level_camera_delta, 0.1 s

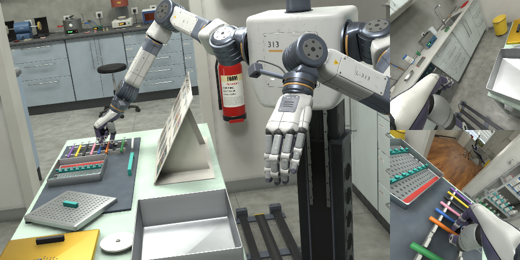R -402 601 1858, 0 100 0, -100 0 -6, 0, tips 15 37 124, 16 57 125, 7 44 71, -10 40 63, -21 39 57. L 130 383 940, 0 100 0, 52 0 86, 96, tips 15 12 123, 21 -106 124, 4 -106 125, -13 -107 122, -28 -104 102. Base. Camera 631, -3 30 95, 99 11 0

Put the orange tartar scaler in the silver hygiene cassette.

R500484499t501507498i501493498m500500498r500500497l500500498 L500500500 B500500500
